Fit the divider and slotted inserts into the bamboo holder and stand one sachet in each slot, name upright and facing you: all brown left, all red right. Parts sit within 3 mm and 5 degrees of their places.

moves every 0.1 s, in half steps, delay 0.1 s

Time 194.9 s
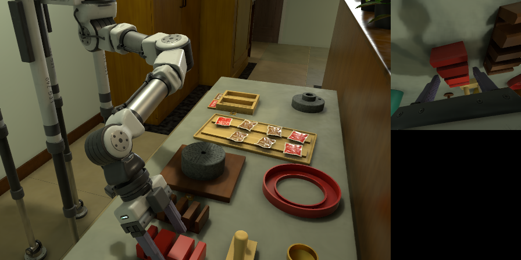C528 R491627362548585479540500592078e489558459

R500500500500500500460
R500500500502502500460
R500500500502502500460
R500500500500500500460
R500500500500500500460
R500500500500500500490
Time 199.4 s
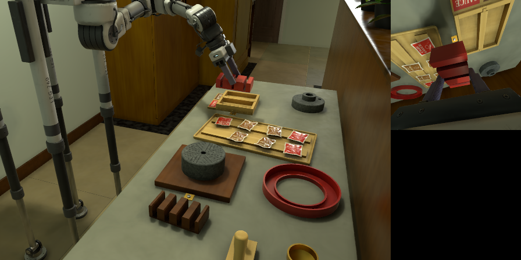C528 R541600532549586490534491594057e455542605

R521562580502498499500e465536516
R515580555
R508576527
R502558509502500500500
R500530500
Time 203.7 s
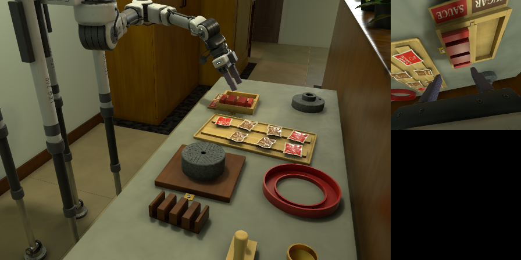C528 R541607533548586482535500594068e451548607

R464494396
R464500396500502500500
R464500396
R462500396500502500500
R463500394
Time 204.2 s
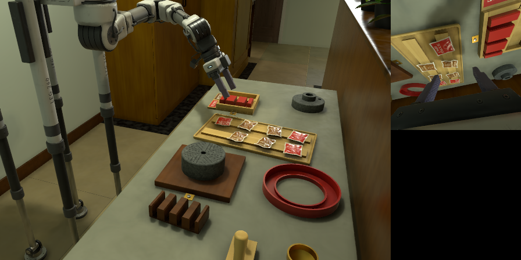C528 R531605506548586482536500593077e471547598

R465500394498504500500
R464500396e587492425
R462500396
R462500396500502500500
R462500396
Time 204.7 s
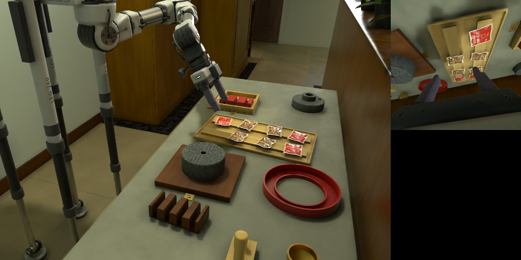C528 R521605478548586480538500593077e494545577

R462500396500502500500
R462500396
R464500396500502502500
R464500396500504502500
R462500396e532494380
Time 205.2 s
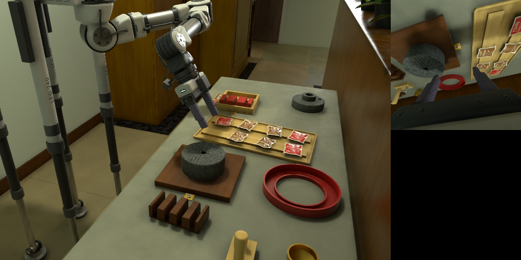C528 R511605448547586480540500592077e510545546

R462500396
R462498396
R462500396498502500500
R462500396498504500500
R464498396
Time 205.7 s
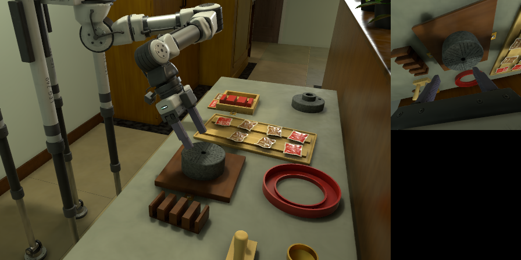C528 R501605423547586479541500591077e513546514

R464498398500502500500e481500388
R462500398500502500500e475502393
R463506400e471504402
R469530412
R476550430498502500500
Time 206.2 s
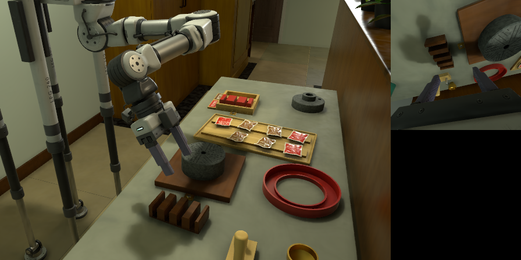C528 R492606396546586479542500591077e506548486

R486556459
R494548484500502500500
R500528498
R500510500
hold
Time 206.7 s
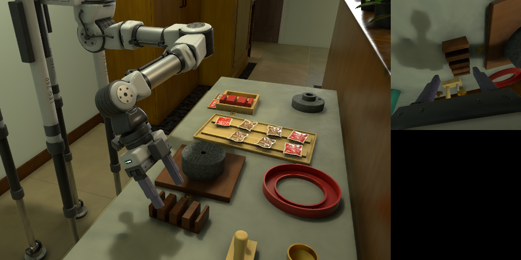C528 R489617389546586478543500590077e504554481

hold
hold
R516506504
R529516507
R527532507
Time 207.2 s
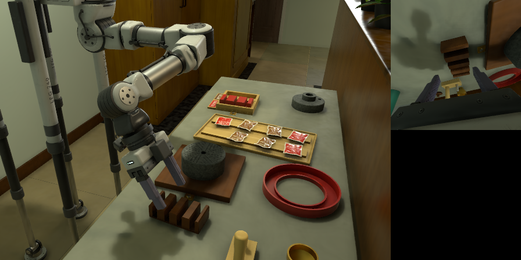C528 R492618389546586478543500590077e505555482

R516544504
R506542500
R502532500e500510500
R500518500
hold
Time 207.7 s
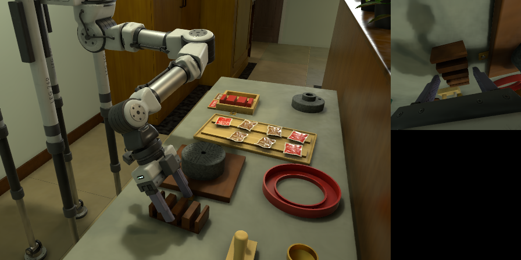C528 R494627390546586478543500590077e505558483

hold
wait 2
R500498500500502500460
R500500500500502500460
R500500500500502500460
R500500500500500500460
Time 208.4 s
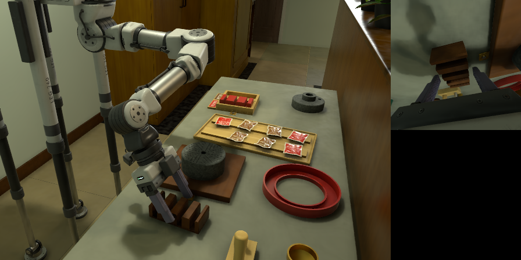C528 R494627390546586478544500590063e505559483

R500500500500500500460
R500500500500500500490
R498500500500500500490
R500500500500500500490
hold
R500500500
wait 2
R500474500
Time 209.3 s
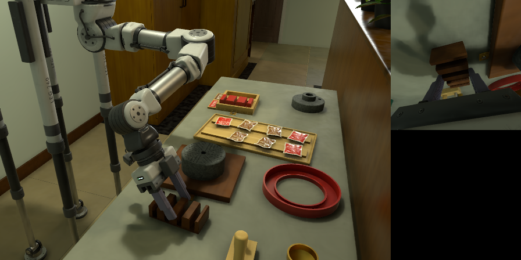C528 R494627390546586478544500590057e505559483

R501444502
R503416511
R506404526500498502500e511448532
R515404545e516444551
R521416565498498501500e518452566
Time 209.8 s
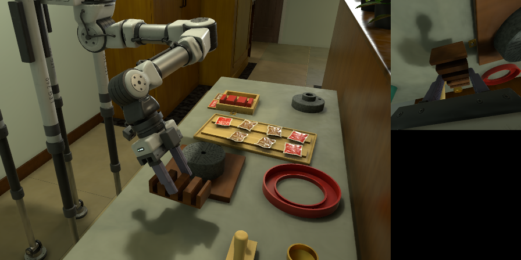C528 R495607395545586477544501590057e507548490

R528440583e523464590
R533462597500498502500
R536482604500498502500
R535494606500496502500
R535500608e504500616
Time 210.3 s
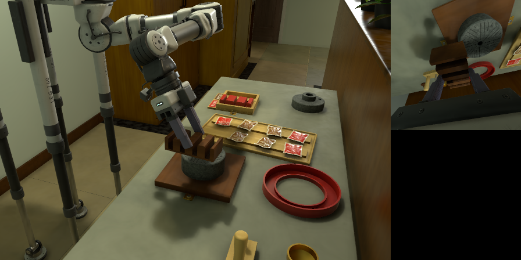C528 R505597423545587477542503591057e513543517

R535502608e495498618
R537502608500498500500e487500625
R537500606500498502500
R535500606500498502500
R535502606500498502500
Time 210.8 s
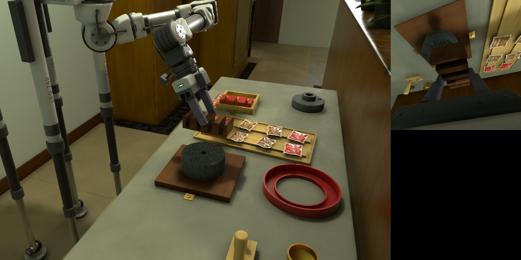C528 R513597448544587477541504591057e508544550

R535502608500496502500
R535500608e439510621
R535500608498498500500e428510614
R535500606498498500500e422514604
R535500606500498502500e419516593
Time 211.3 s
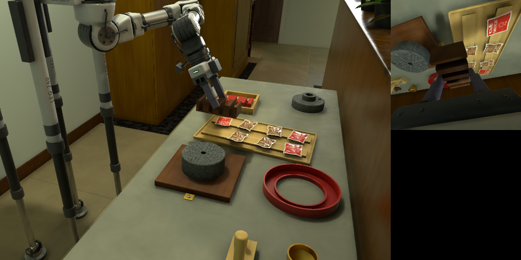C528 R523598476544587476539506592057e492548581

R537500606500498502500e415518584
R537500608500498502500e410514578
R535500608500498502500
R535500608500496500500
R535500608500496500500
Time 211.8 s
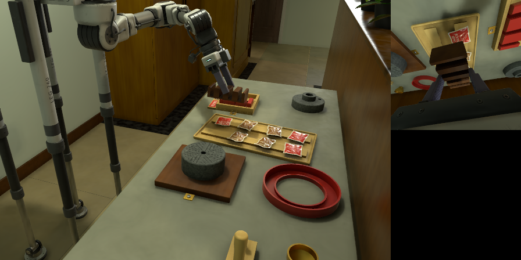C528 R532598505543587476537507593057e469553600

R533500607498498501500e422516538
R535500606498498501500e428512533
R535498606
R535500608500498500500
R535502608500498502500
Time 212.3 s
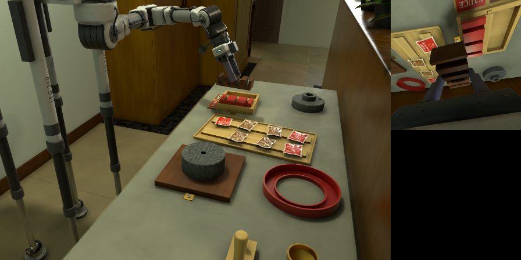C528 R542598533543587476535509593057e451557608

R535504606500498502500e467510510
R534518601500496502500e469516509
R530538594e481528503
R523562572500498500500e483538502
R515584547498498500500e488548499
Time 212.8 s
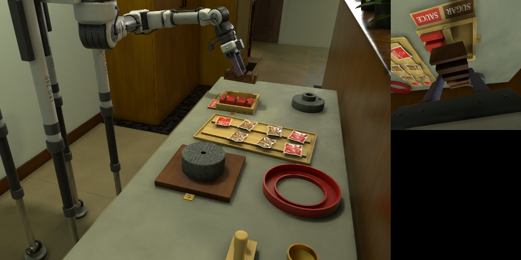C528 R550606558542588476533510594057e444564610

R508574525e492536498
R502556509e497528497
R500528502
hold
hold
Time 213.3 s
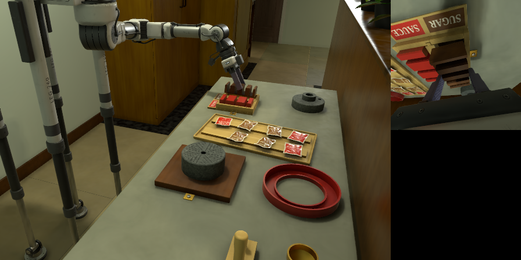C528 R551618561542587475533511594057e443571609

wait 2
R500502500
R500506500500502502500
R500510500
R500508500500500500500
R504504501
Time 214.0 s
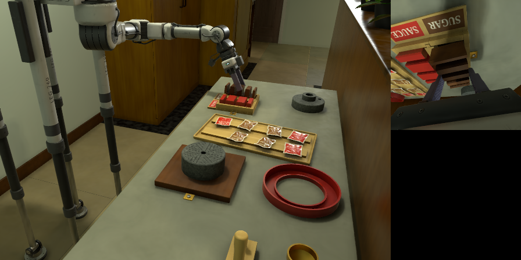C528 R551620561541587475533511594057e443571609

R508502502
R505504503501500496500
R501506502504500491500
R498506500513498489500
R499508498517498492500
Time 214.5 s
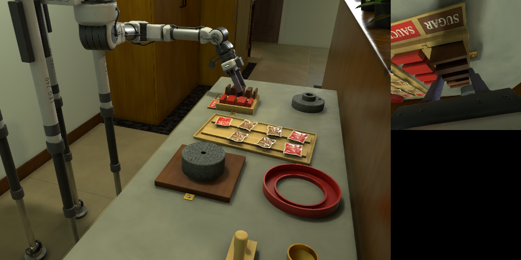C528 R552621561546586478534506594057e442572609

R498512500511500497500
R496516499504500499500
R496516499
R498516500
R500512502
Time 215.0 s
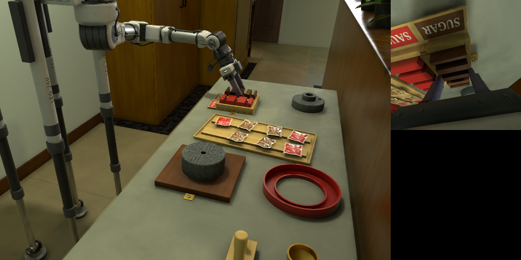C528 R551625560547586483534500594057e442573609

R500508502
hold
R500506500
hold
hold
R500506500500500502512
R500504500
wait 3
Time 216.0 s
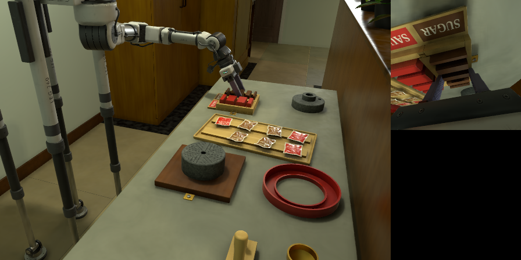C528 R551625561547586482534501594069e441574609

hold
hold
hold
R499484498502494500500
R500468498502488500500
R502464500501478502500
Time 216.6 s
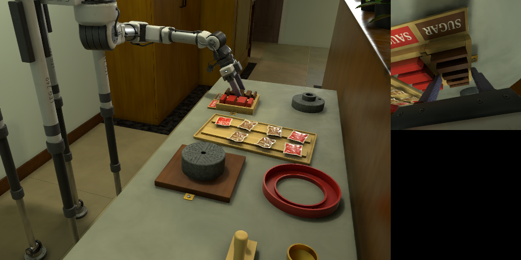C528 R551622560548587485530500595069e442572609

R502474500501468504490
R502478499501462504500
R503478497499462504500
R503480495499462504500e530474495
R502482492501462504500e535478492
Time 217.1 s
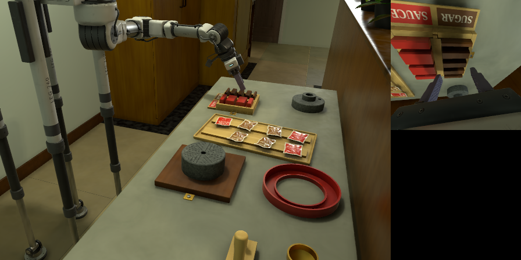C528 R552616560547588500498501600059e448567608

R502484490501460504500e540480489
R505486487499460504500e543488486
R506488485499462504500e545488485
R504490483499462504500
R504494483499462504500
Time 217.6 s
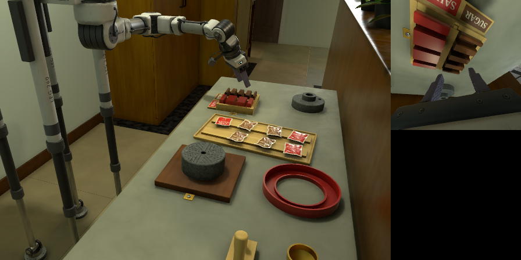C528 R553613557540590516463500593059e459563605

R506494483497460503500
R504498483497460503500
R505498481497462503500
R505500481497462503500
R505500481497462503500
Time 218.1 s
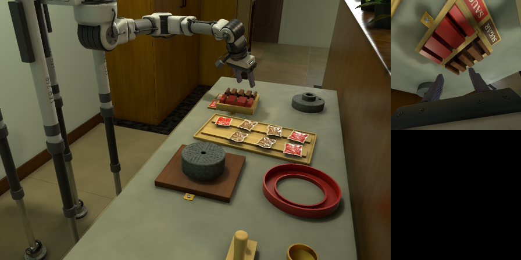C528 R554612552530592526433501574059e471563598

R505502481497462503500
R503500478497462503500e537496474
R503500478497462503500e535474476
R505500479495462503500e535464474
R505500479495462503500
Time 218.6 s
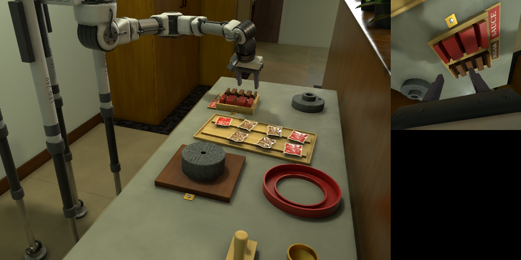C528 R556612546515594532410500543059e481559591

R503500478496462501500
R503500478496462501500
R505500479496462501500
R506500477496462501500
R504502476496460501500
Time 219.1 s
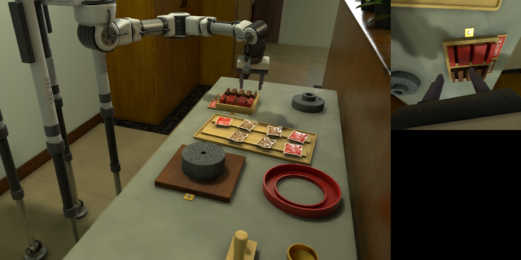C528 R557612541504595532401500512059e489561584

R504500476496460501500
R506500477496462501500
R506500477496462499500
R506502477496462499500
R506500477496462499500
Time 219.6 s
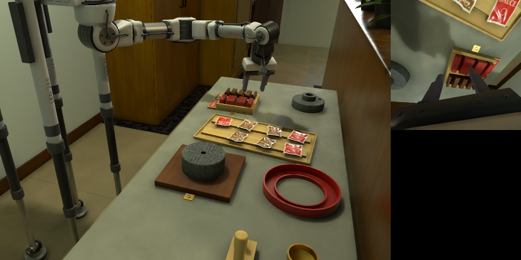C528 R558612534492596527404500473059e494564578

R506500477496462499500
R506500477496462499500
R506500477497462497500
R506500477497462497500
R506500477497462497500
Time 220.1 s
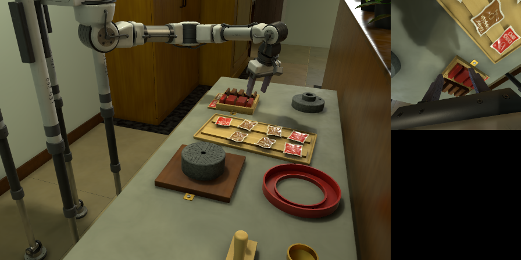C528 R559612528486597520417500444059e498567572

R508502477497462497500
R508502475497462497500
R508500475497462497500
R506500475497462497500
R508500477497462497500e504398507
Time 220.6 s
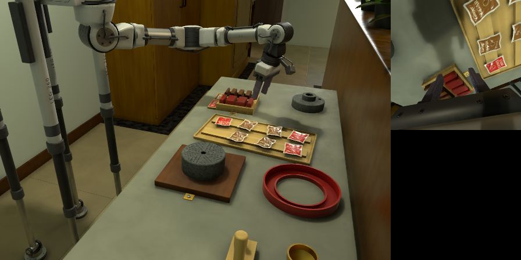C528 R561612522483598512442500419059e500571568

R508500477497462497500
R508494484499458496500
R508504475497462497500
R510502476499462496500
R508498477499462496500
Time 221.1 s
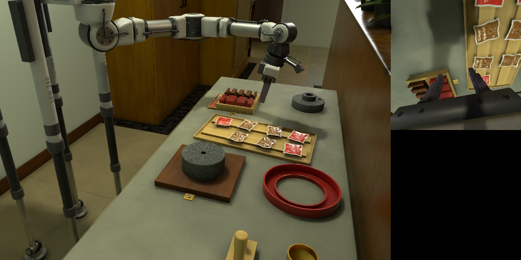C528 R564612516483598504474500403059e501559568

R508498477499462496500
R510502478499462496500
R510502476499462496500
R510500476499462496500
R510498478501460496500
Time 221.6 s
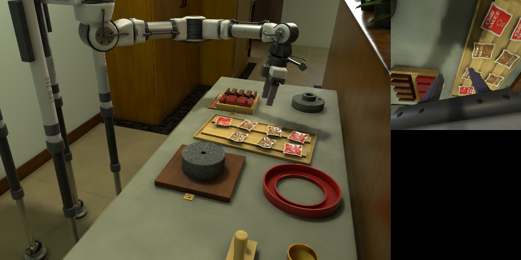C528 R566612509487599498513500401059e503561565

R510500478501460496500
R510500478501462496500
R508502477501462496500
R508502477501462496500
R509504480501462496500
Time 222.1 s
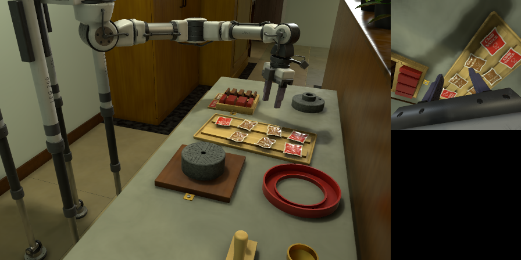C528 R568612503491600496544500410059e504562563

R509506480503462497500
R509508480503462497500
R509510480503462497500e506452493
R508512484503462497500e505460495
R507512487503462497500
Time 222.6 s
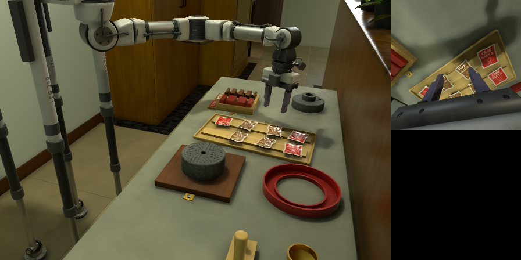C528 R571615498496600496575500433059e505557560

R505520487502462499500
R505518489503460497500
R504522493503462497500
R503522495504464499500
R503524497504466499500
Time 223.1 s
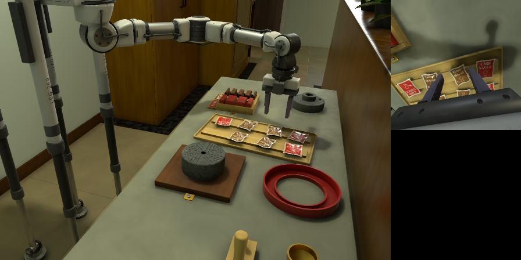C528 R572620496499600498592500460059e506561558

R501526496502474499500
R500526498500484500500
R500518500500492500500
hold
hold
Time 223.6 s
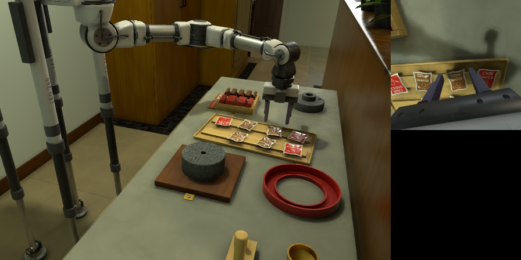C528 R572625495500600500596500473059e506563558

hold
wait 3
R500512500502498500500
R500526502e501506496
R500530502e500506498
R500522502
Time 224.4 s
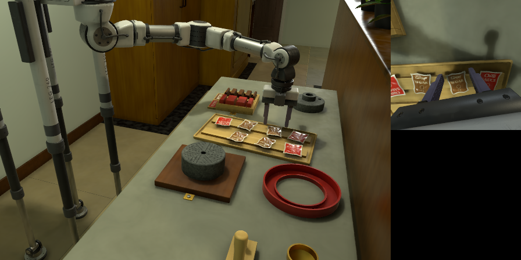C528 R572629496499600500597501474059e506564557

R500514502
R500506500
hold
R500502500
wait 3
R500500500500500500482
hold
R500500500500502500500
hold
